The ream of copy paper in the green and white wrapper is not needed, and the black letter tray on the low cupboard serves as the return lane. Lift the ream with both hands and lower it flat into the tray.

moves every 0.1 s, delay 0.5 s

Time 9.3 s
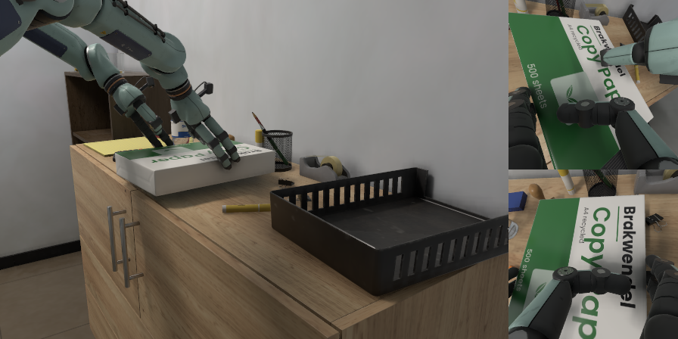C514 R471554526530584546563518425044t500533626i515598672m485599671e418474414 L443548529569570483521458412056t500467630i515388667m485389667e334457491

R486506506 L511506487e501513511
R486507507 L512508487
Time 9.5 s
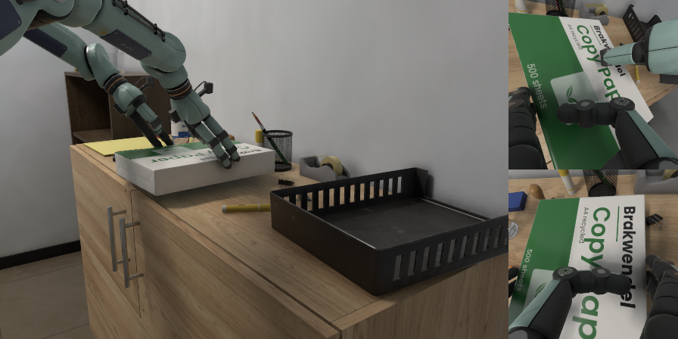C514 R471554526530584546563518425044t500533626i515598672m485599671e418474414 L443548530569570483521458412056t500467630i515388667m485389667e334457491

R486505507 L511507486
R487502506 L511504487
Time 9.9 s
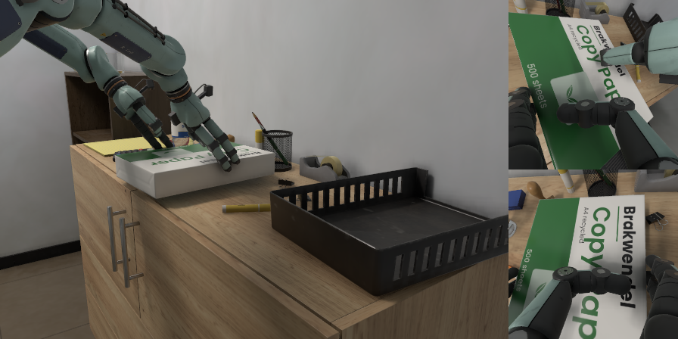C514 R470557526530584546563518425044t500533626i515598672m485599671e418475415 L443551530569570483521458412056t500467630i515388667m485389667e334459492

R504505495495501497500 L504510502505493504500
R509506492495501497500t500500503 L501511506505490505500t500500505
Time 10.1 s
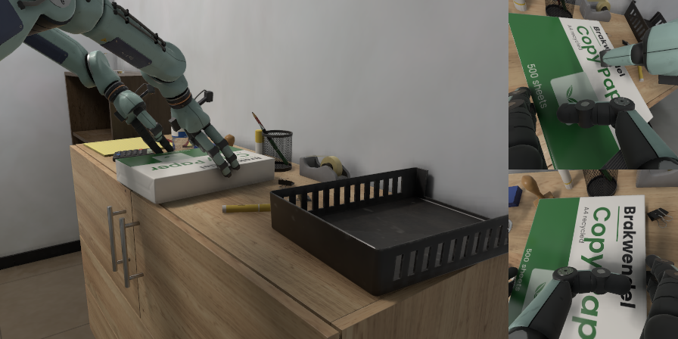C514 R470560526530584546563518425044t500533626i515598672m485599671e418476415 L443554530570570483520458411056t500467630i515388667m485389667e334460493

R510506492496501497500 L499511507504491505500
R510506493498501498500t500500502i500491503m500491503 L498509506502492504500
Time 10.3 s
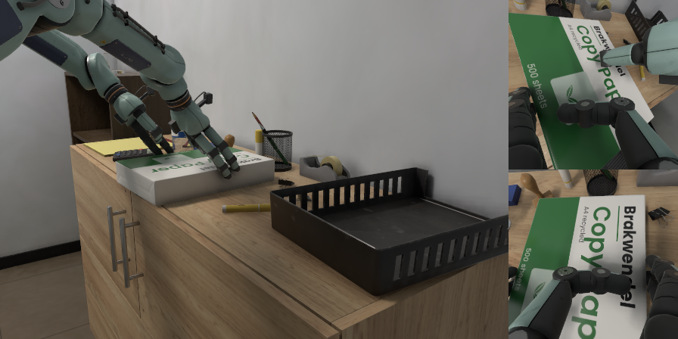C514 R471561526531584545564517425042t500533626i515596673m485597672e418476416 L443555530569571486522461411055t500467630i515389668m485391668e335460493

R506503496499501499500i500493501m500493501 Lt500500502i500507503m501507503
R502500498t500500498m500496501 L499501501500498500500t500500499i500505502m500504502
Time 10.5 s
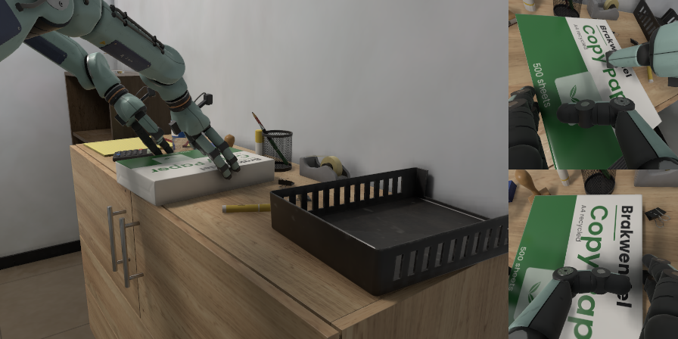C514 R472561524533585542564512424033t500533626i515588676m485588675e417477416 L443556532567574495530466411046t500467630i515398673m485399673e336457491

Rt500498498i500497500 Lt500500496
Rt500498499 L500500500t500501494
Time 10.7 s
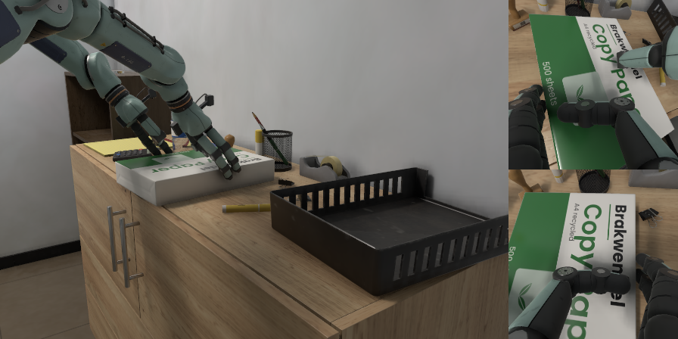C514 R474563522535585539564508423024t500532628i515579679m485579678e417478417 L443558533565576503537472412037t500467634i515407678m485408678e339455488

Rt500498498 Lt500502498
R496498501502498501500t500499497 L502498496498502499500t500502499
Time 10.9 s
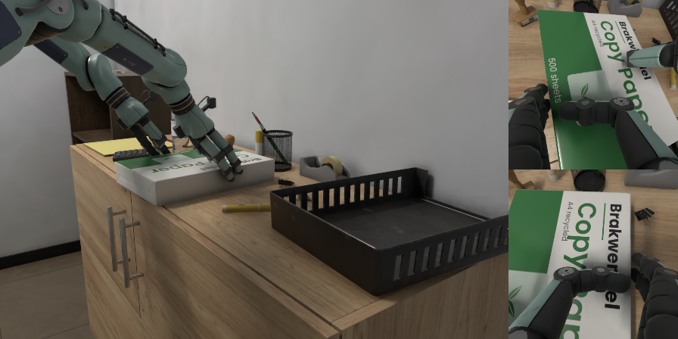C514 R476564521536585538563507423019t500532629i515574680m485574679e417479417 L443560534563577506541473413032t500467635i515412680m485413679e340454487

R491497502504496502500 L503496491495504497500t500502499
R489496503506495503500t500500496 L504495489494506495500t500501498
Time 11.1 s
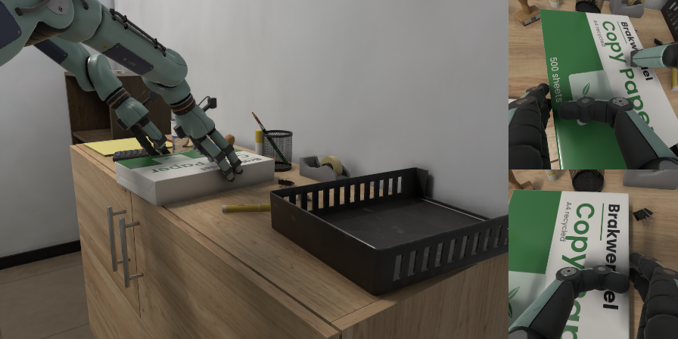C514 R475563521536585537563507423018t500532627i515572680m485573680e417479417 L443560535563577506542473413031t500467633i515414680m485414680e340454488

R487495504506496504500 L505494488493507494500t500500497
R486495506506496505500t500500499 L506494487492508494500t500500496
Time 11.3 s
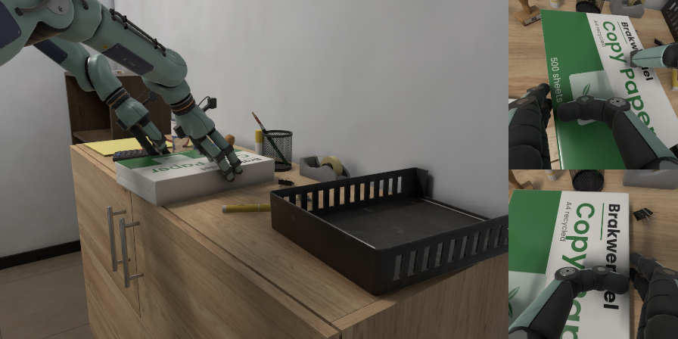C514 R476564521536585537563507423020t500531627i515572680m485573680e417479417 L443560535563577506542473413031t500468630i515414680m485414680e340454488

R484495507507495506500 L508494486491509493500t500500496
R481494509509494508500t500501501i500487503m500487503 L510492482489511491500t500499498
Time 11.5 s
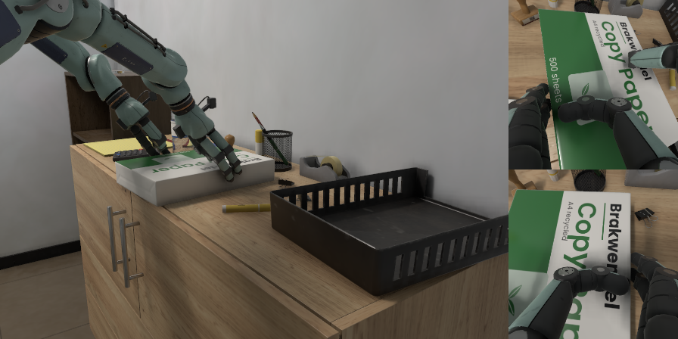C514 R474563522534585541565510425023t500530624i515575679m485576679e417476416 L443559534565576503539470413036t500469630i515410679m485411679e339455488

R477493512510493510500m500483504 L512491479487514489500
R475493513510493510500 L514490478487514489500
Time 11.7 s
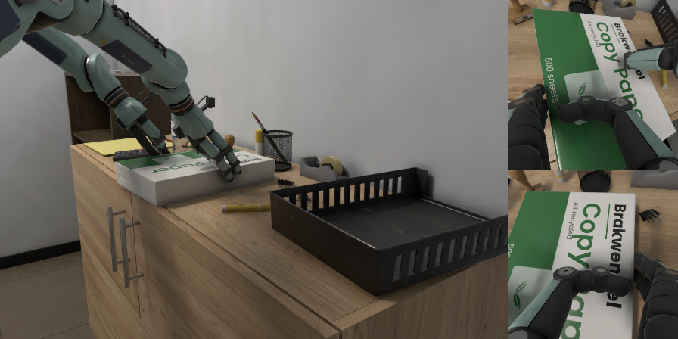C514 R473562522531584545567514427028t500530622i515581678m485581678e419473414 L443558532567574498535465413042t500469628i515405677m485405677e337457490

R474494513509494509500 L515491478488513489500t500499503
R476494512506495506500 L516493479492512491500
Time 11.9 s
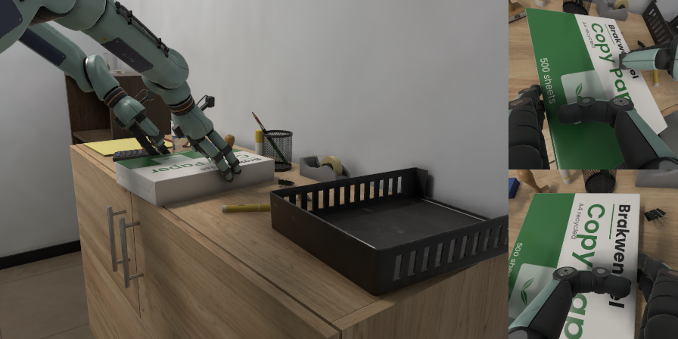C514 R472562522528583549569519430034t500530622i515587676m485587676e421471412 L443557531569572492531460413047t500469626i515399674m485400674e335459492

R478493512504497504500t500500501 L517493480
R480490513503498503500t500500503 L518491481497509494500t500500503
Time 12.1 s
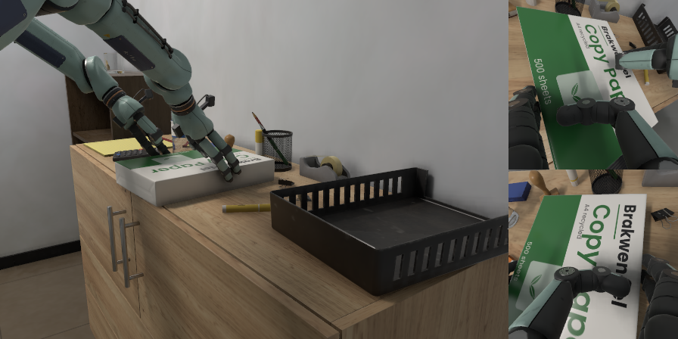C514 R470560523520580556571527435043t500531623i515596672m485596672e426469409 L442555529572567481522452415055t500468625i515390668m485390668e333462495

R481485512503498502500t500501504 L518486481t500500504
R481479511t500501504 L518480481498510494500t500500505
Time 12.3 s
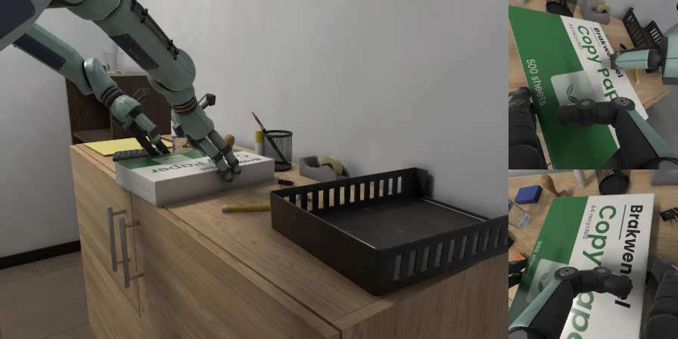C514 R469559524517579559572531438047t500532623i515600670m485600670e430467407 L442554529573564478519449416059t500468626i515386665m485386665e331464496

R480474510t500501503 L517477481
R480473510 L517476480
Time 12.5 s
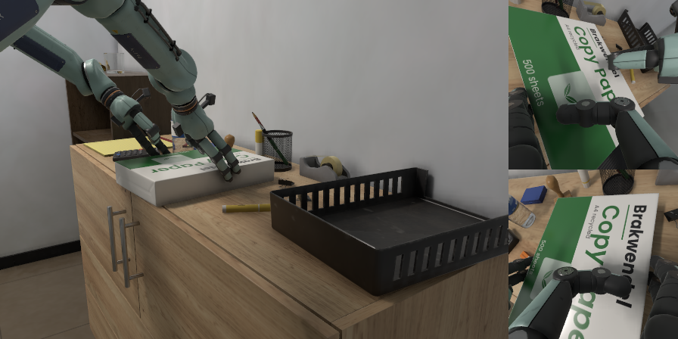C514 R468559524516579559573531439048t500532623i515602669m485602670e430467406 L442553528574563476518448416060t500467628i515384664m485384664e331464496

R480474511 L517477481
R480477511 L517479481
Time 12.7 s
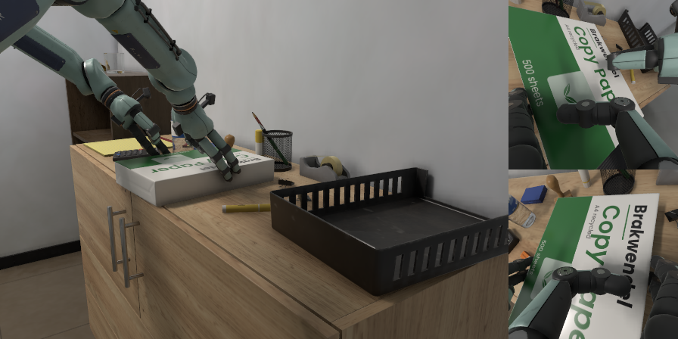C514 R468558524516579559573531439048t500532625i515602669m485602670e430467406 L442552529574564477519448416061t500467630i515384664m485384664e331463496

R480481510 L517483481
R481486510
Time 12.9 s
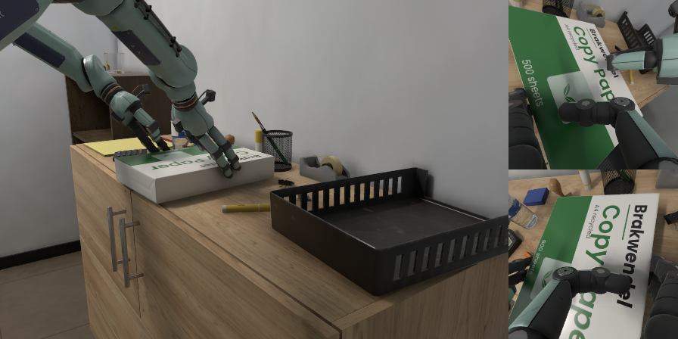C514 R468555524516579560573532439047t500533628i515602669m485602670e430465405 L442549529574564477518449416061t500467633i515384664m485384664e331462494

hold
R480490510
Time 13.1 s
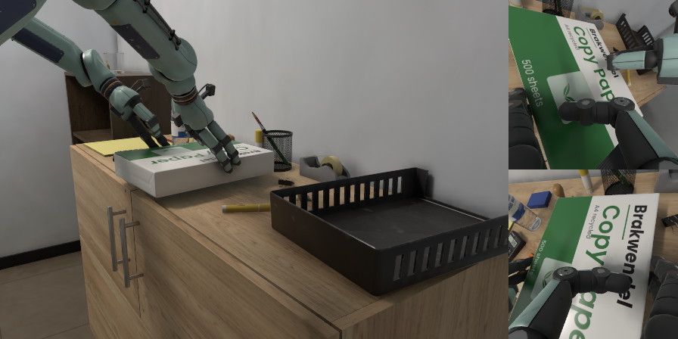C514 R468552524516579560572532439047t500533628i515602669m485602670e430464404 L442546528574564477519448416061t500467634i515384664m485384664e330460493

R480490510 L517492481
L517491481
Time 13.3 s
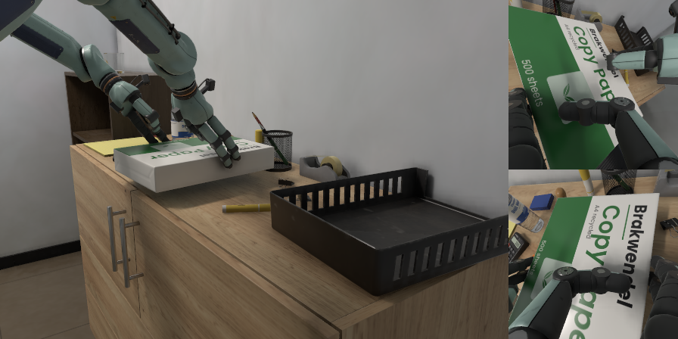C514 R468549524516579560573532439047t500533628i515602669m485602670e430463404 L442544528574564477518449416061t500467634i515383664m485383664e330459492

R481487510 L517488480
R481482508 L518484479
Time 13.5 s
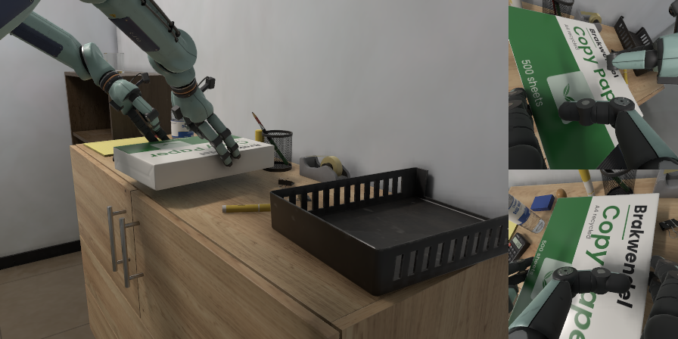C514 R468549524516579560573532439047t500533628i515602669m485602670e430463404 L442543528574564477518448416061t500467634i515383664m485384664e330459492

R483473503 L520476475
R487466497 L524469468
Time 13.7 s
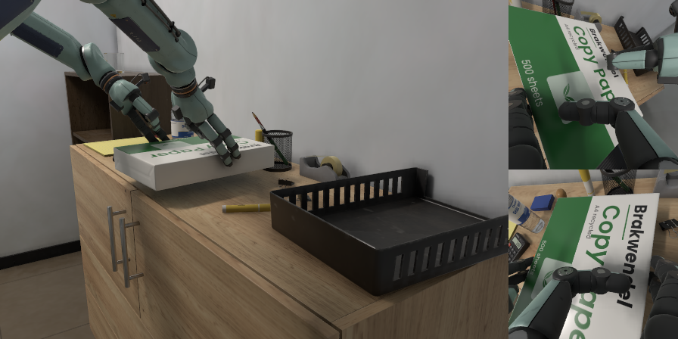C514 R468549524516579560573532439047t500533628i515602669m485602669e430463404 L442543528574564477518448416061t500467634i515383664m485383664e330459492

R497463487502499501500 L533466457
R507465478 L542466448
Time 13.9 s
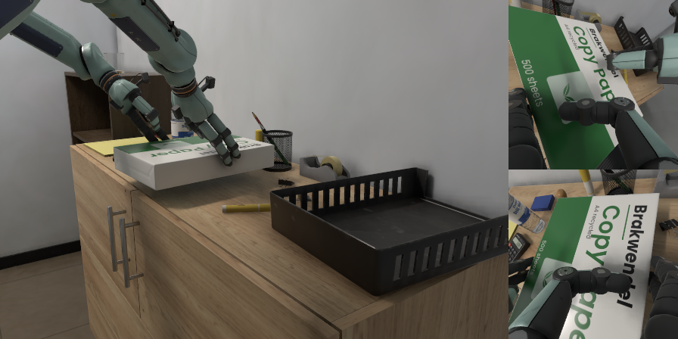C514 R468548524516579560572532439047t500533628i515602669m485602670e430463404 L442542528574564477518448416061t500467634i515383664m485383664e330459492

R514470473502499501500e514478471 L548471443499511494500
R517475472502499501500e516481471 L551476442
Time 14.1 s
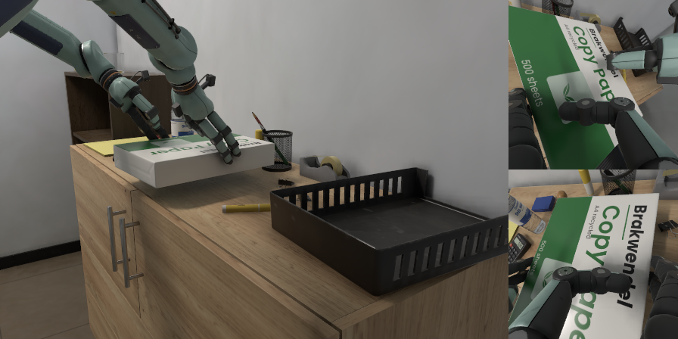C514 R469544523516578560573532439047t500533628i515602669m485602670e430461402 L443539527574564477519448416062t500467634i515383664m485383663e330457491

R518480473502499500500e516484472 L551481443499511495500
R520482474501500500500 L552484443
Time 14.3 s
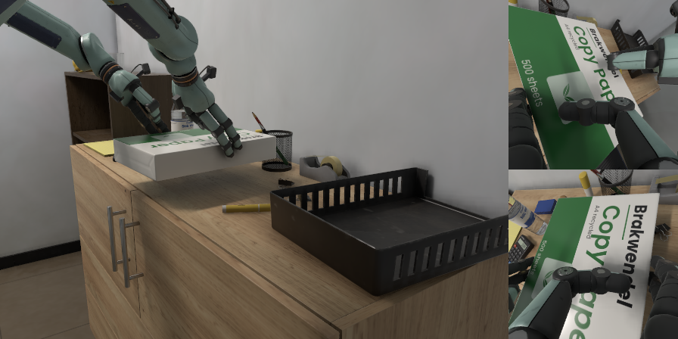C514 R471540519516578560572532439047t500533628i515602669m485602670e431457398 L445534523574564477519448416062t500467634i515383663m485383663e331453488

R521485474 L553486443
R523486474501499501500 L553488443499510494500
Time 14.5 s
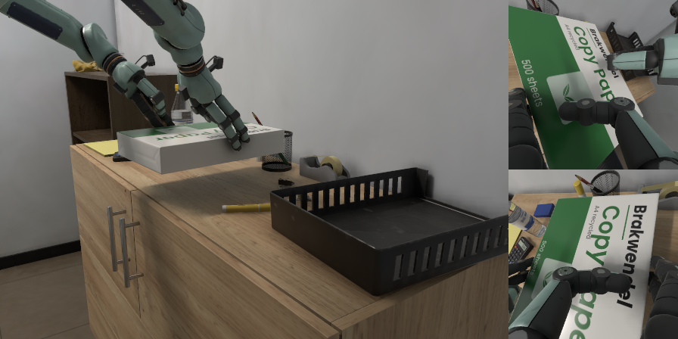C514 R478535511517578560572532438047t500533628i515602669m485602670e434452391 L452529516574564477518449416062t500467634i515383663m485383663e333450484

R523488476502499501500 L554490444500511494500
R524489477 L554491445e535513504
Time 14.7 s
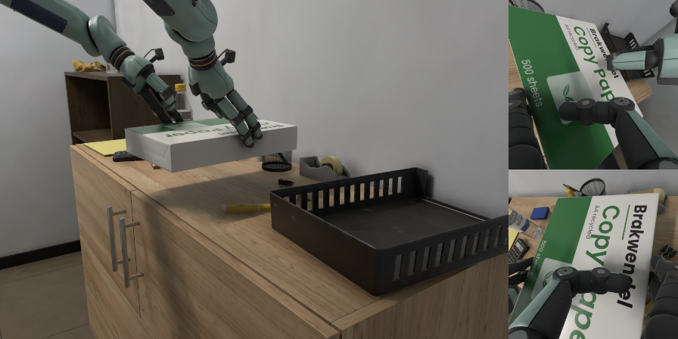C514 R486532503518578560572532438047t500533628i515602669m485602670e439449385 L459527508573564477517449416062t500467634i515383663m485383663e337448482

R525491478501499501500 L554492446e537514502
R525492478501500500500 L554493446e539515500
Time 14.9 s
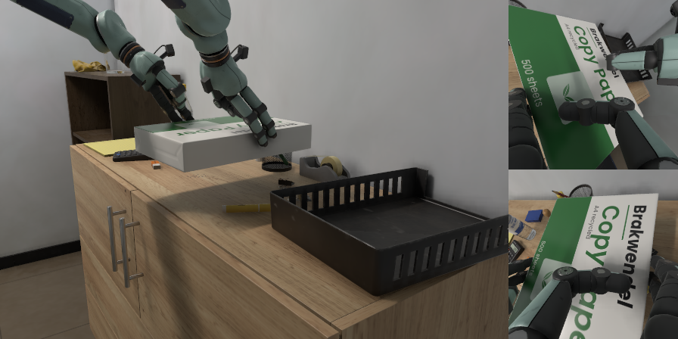C514 R494531495519578559571531437047t500533628i515602669m485602670e442447379 L467525500573564476517449416062t500467634i515383663m485383663e342448480

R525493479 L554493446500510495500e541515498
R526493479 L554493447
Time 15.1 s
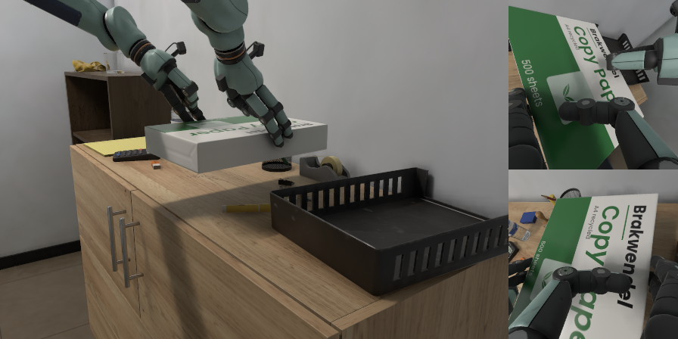C514 R502530488519578559571531436047t500533628i515602669m485602669e447446373 L476525492573564476516450415062t500467634i515383663m485383663e347447479

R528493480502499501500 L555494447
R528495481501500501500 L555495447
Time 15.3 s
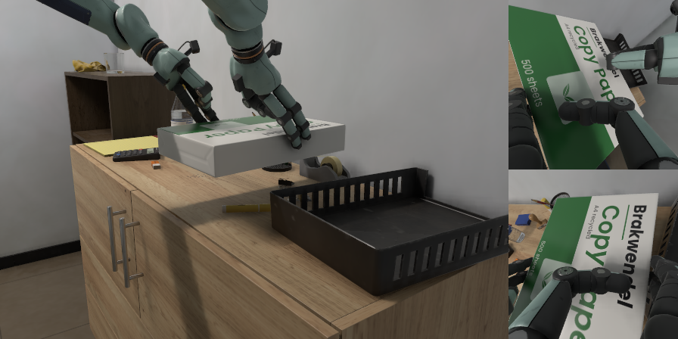C514 R511530480520578559570531436047t500533628i515602669m485602670e452446368 L484524485573564476516450415062t500467634i515383663m485383663e354448477

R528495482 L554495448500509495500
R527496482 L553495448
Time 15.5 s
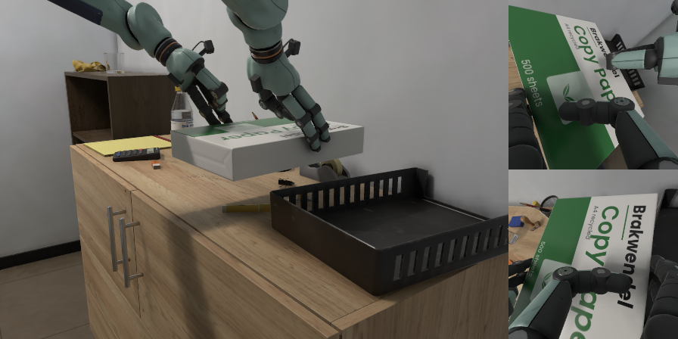C514 R519530473521578559570530435047t500533628i515602670m485602670e455446364 L493525478573564476515450415062t500467634i515383663m485383663e361449475

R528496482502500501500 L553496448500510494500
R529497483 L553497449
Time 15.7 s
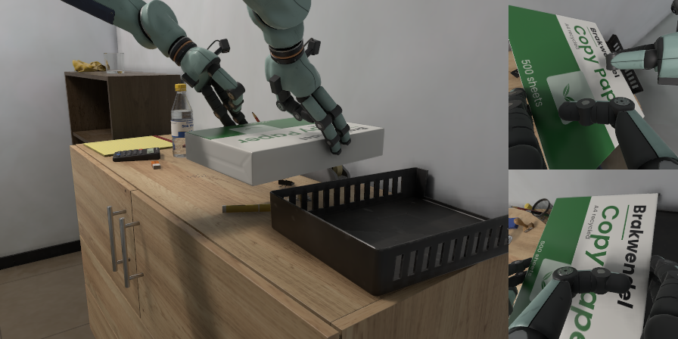C514 R529530466521578559570530435047t500533628i515602670m485602670e460448360 L503525471573564476515450415062t500467634i515383663m485383663e369450471

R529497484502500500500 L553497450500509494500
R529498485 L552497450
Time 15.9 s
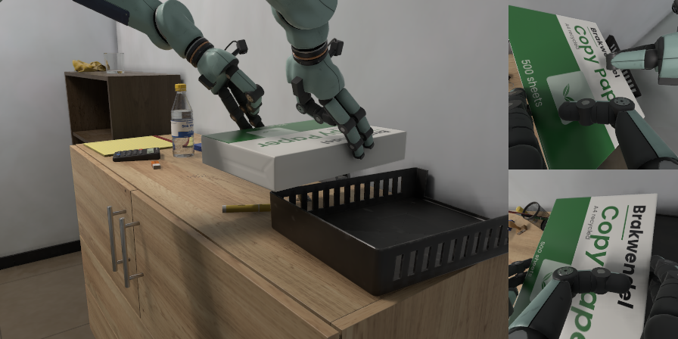C514 R538531459522578558569530434047t500533628i515602670m485602670e464450357 L512525464573564476515451414062t500467634i515383663m485383663e378453467

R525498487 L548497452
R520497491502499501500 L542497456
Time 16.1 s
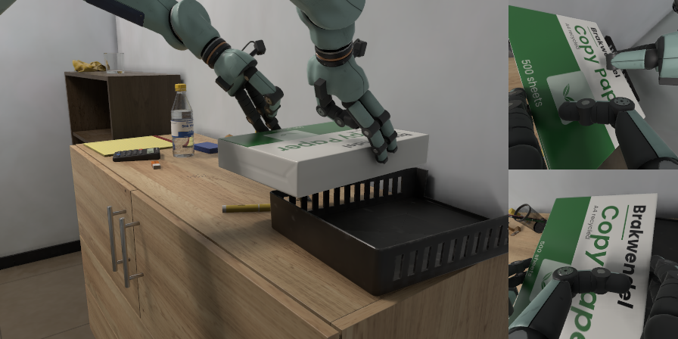C514 R547531452523578558568530433047t500533628i515602670m485602670e468453354 L521526457573564475514451414062t500467634i515383663m485383663e386456462

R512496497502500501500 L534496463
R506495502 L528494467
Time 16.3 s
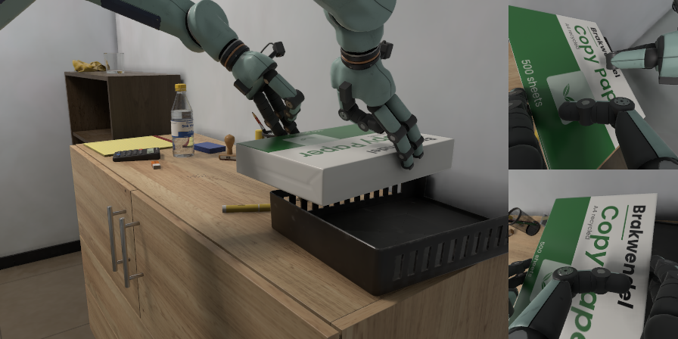C514 R556532445524578558568530433047t500533628i515602670m485602670e472456351 L530527451573564475513451414062t500467634i515383663m485383663e394460457

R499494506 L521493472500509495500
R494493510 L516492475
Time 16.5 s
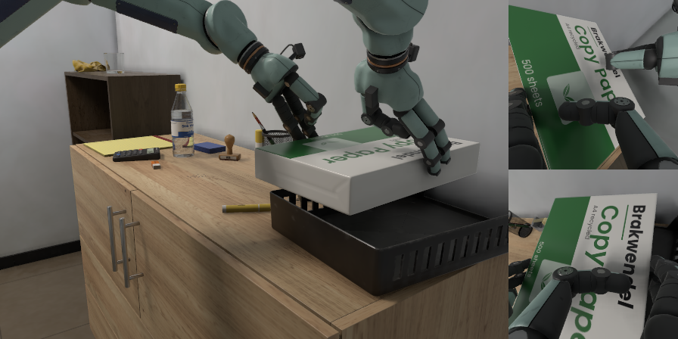C514 R565534439524578558568529433047t500533628i515602670m485602670e476460350 L539528444573564475513452414062t500467634i515383663m485383664e402465451

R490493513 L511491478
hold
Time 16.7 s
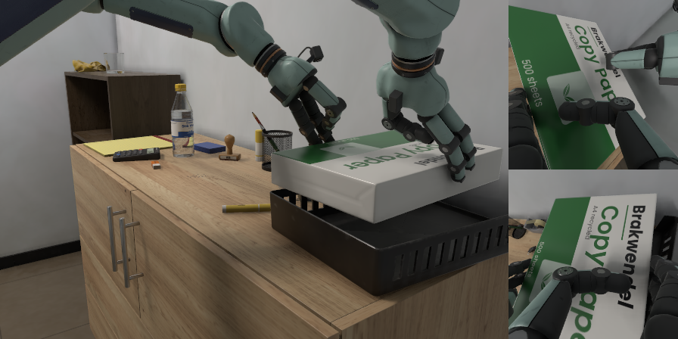C514 R571534434525578558567529432047t500533628i515602670m485602670e479464349 L545530440573564475513451414061t500467634i515383664m485384664e407470447

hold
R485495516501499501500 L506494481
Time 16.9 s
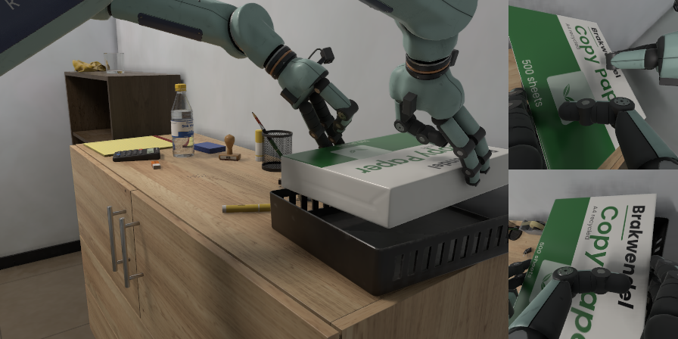C514 R574535432525578558567529432047t500533628i515602670m485602670e481466348 L548530437572564475513452413061t500467634i515383664m485384664e410473444

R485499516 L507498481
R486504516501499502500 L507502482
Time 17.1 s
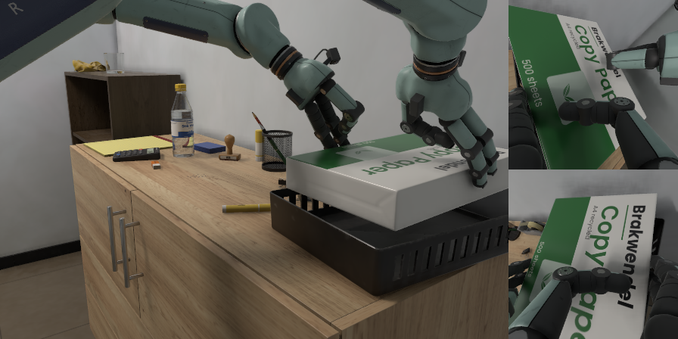C514 R576535431525578558567529432047t500533628i515602670m485602670e481467348 L550530437572564475513452413061t500467634i515383664m485384664e411474443

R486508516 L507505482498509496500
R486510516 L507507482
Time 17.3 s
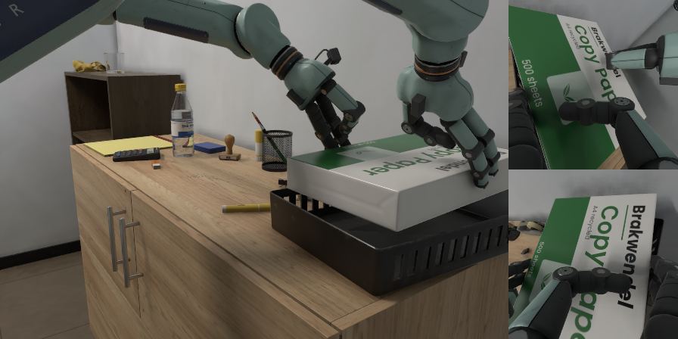C514 R576535431525578558567529432047t500533628i515602670m485602670e481467348 L550530437572564475513452413061t500467634i515383664m485384664e411474443

R485511517501499502500 L507508482498508496500
R485511517501498503500 L507508481499507496500
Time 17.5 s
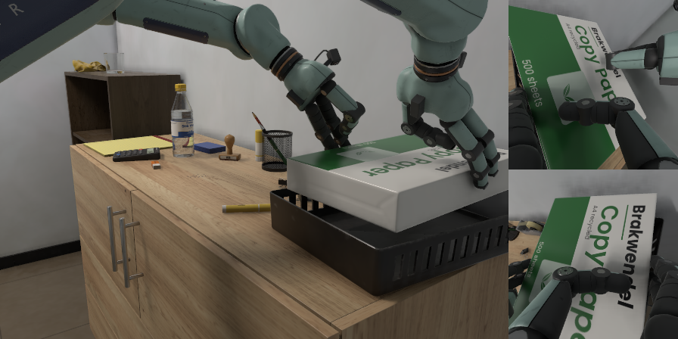C514 R575537431525578557567529431047t500533628i515602670m485602670e481467348 L550532437572564475512452413061t500467634i515383664m485383664e411475443

R485511517e503507504 L506508482499507496500
R486510517e502505503 L507507481
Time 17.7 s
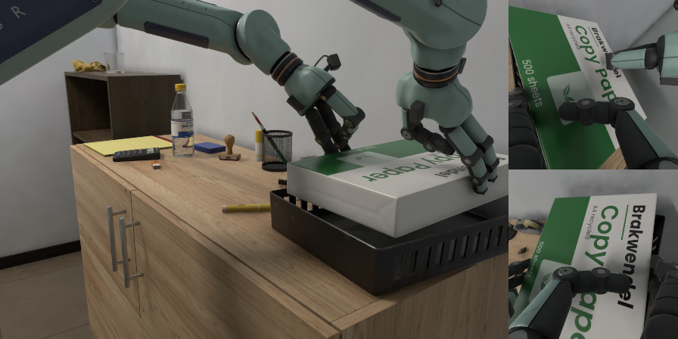C514 R576540431525579557566529431047t500533628i515602670m485602670e482468349 L550535437572564474512452413061t500467634i515383664m485384664e412476444

R485509517e501503504 L507506482
R485507517 L506506482
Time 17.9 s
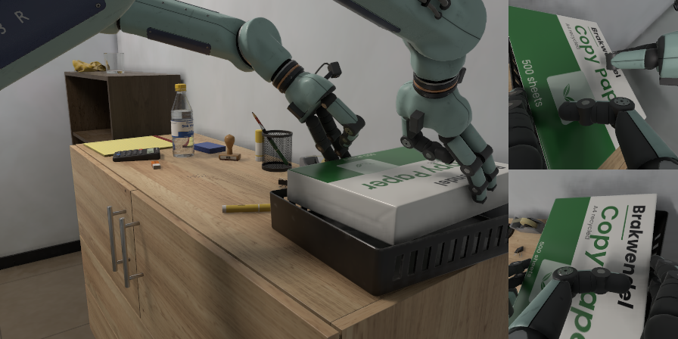C514 R576543431525579556566529431047t500533628i515602670m485602670e483469349 L550538437572565474513451414061t500467634i515383664m485383664e413478445

R485507516 L506505481
R486506516 L507504480
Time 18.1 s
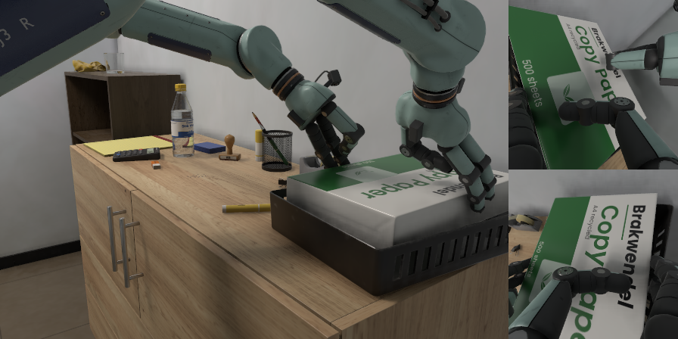C514 R576547431523579556566530431047t500533628i515602670m485602670e484471349 L550542437571565474514451414061t500467634i515383664m485384664e413479445

R485505516 L507502481
R484503517502499502500 L507501482498508495500
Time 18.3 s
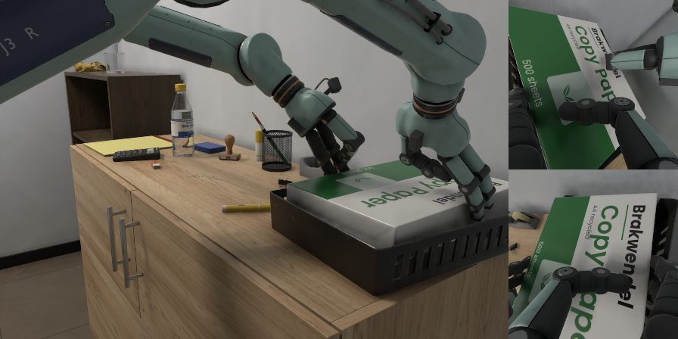C514 R576551431523579556566530431047t500533628i515602670m485602670e485473349 L550545437571565474514451414061t500467634i515383664m485383664e414481445

R484502517502499503500 L506501482497508496500
R484501517 L506500481497508496500
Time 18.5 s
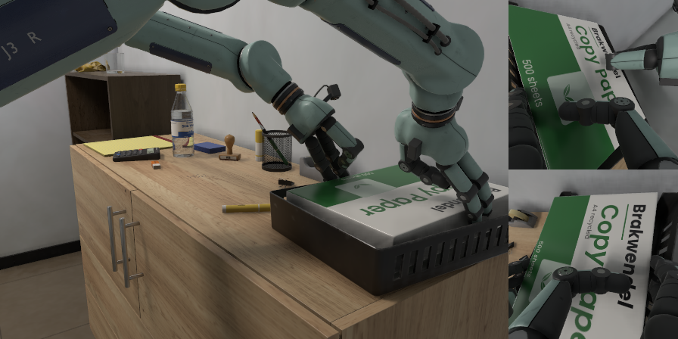C514 R576554431523579557566530431047t500533628i515602670m485602670e486474348 L550548437571565474514451414061t500467634i515383664m485383664e414482446

R484501517503498504500 L506499480497508496500
L507499480496508496500
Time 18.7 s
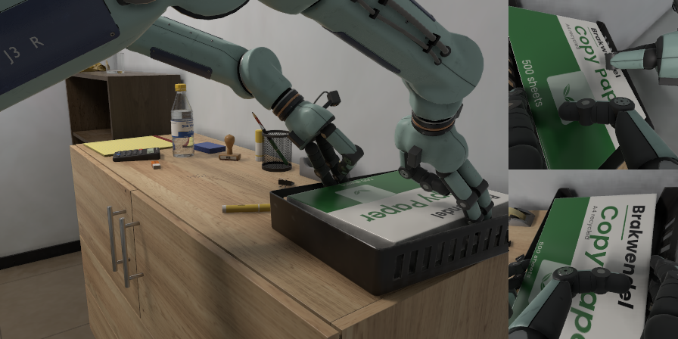C514 R576557431523579557566530431047t500533628i515602670m485602670e486475348 L550551437571565474514451414062t500467634i515383664m485383663e414483446

R485501517
hold
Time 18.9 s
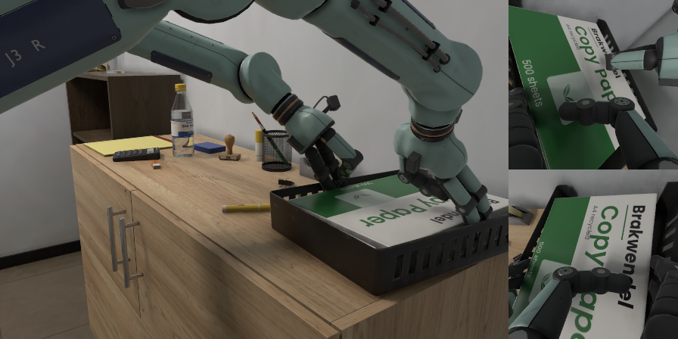C514 R576558431523579557566530431047t500533628i515602670m485602670e487476348 L550553437571565474514450414061t500467634i515383664m485383664e415484447

hold
R489504515499502502500 L508503484500503498500
